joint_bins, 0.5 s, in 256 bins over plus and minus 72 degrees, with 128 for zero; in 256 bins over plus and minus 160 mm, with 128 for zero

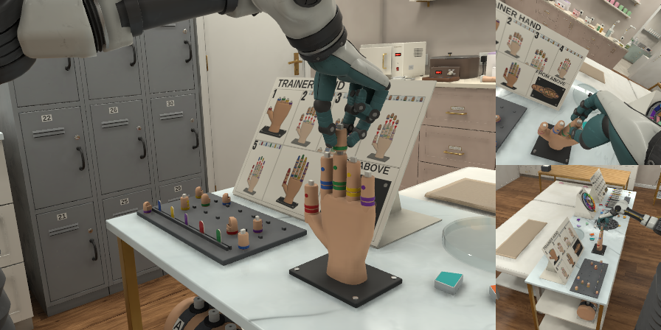R joints 23 48 74 56 -64 -2, 517 -544 212, 5 17 -98, 99 -14 2, 10, tips 16 33 124, 24 58 126, 6 59 125, -11 43 56, -22 42 51. Torso joints 453. Base. Camera 44 -962 331, 58 78 -24, 79 -61 -5

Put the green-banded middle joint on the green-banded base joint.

127 130 134 127 125 133 0 128 128 128 128 128 128 128 128 128 128 128 128 128 128 128 128 128 128 128
